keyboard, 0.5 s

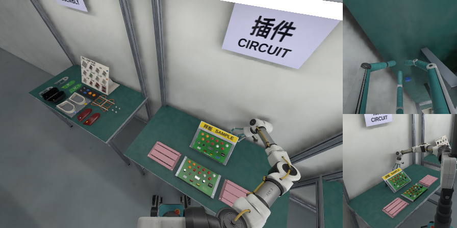R 518 1089 545, -37 90 22, -92 -32 -21, 29, tips 0 -21 200, 18 10 200, -18 10 199. Base. Camera 1881, -1 81 58, 100 1 0

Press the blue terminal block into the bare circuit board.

> a45 f2 w25 i1 q1 x1
